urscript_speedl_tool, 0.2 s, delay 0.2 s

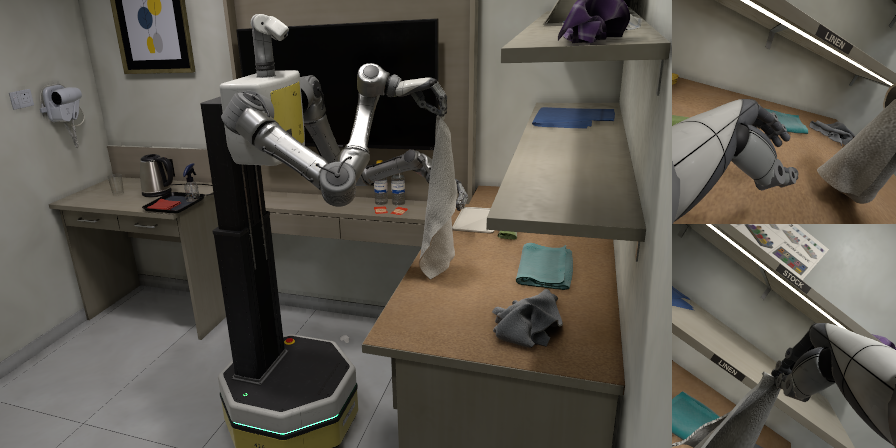R 290 347 1753, 57 81 -15, 78 -59 -21, 0, tips 18 45 132, 26 53 135, 7 49 134, -11 51 131. L 355 724 1988, -20 52 -83, -96 7 27, 43, tips 14 -21 134, 24 -80 135, 6 -80 135, -11 -81 132. Base. Camera 887, -2 36 93, 100 7 0

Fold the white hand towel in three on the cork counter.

speedl(in_tool([0.000, 0.000, 0.000, 0.00, 0.00, 0.00]), a=5) # right
rq_move(255) # right
set_thumb([0.000, 0.000, 0.000]) # right
set_index([0.000, 0.000, 0.000]) # right
set_middle([0.000, 0.000, 0.000]) # right
set_ring([0.000, 0.000, 0.000]) # right
speedl(in_tool([0.000, 0.000, 0.000, 0.00, 0.00, 0.00]), a=5) # left
rq_move(151) # left
set_thumb([0.000, 0.000, 0.000]) # left
set_index([0.000, 0.000, 0.000]) # left
set_middle([0.000, 0.000, 0.000]) # left
set_ring([0.000, 0.000, 0.000]) # left
set_base([0.000, 0.000, 0.00])
